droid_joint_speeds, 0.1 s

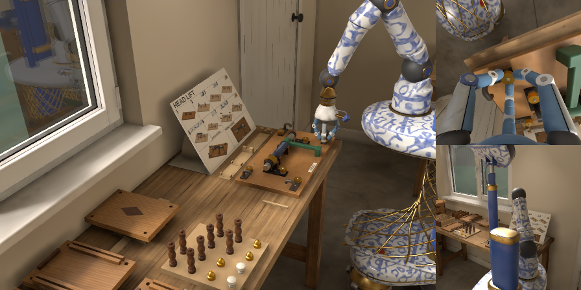R joints -52 29 -18 130 23 23 -25, 339 205 40, 1 1 -100, 77 63 1, 19, tips 0 -18 145, 15 9 145, -14 11 146. Torso joints 518. Base. Camera -66 1803 893, 43 -77 -47, -88 -46 -5

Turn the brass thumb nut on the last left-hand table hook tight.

[-0.40, 0.08, -0.45, 0.02, 0.53, 0.10, 1.36, 0.87, 0.000, -0.030, 0.010, 0.033, 0.032, 0.021, -0.039, 0.031, 0.020, -0.001, 0.000, 0.000, 0.00]
